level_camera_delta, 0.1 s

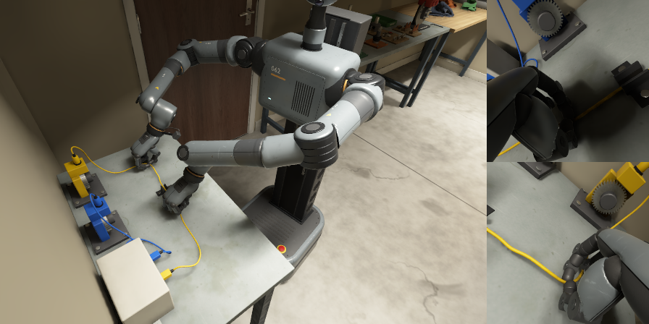R -321 767 766, 0 100 1, -81 0 -59, 0, tips 18 39 106, 24 49 108, 6 45 64, -14 42 57. L -177 770 574, 0 100 -1, 76 0 65, 0, tips 17 -39 108, 24 -51 109, 6 -45 64, -14 -42 57. Base. Camera 769, 3 69 72, 100 -5 0

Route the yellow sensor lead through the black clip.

R500500500500500500507t500488501i502517501m500499510r500500507 L500500500500500500507t499512502i501485500m500499508r500502509 B500500500
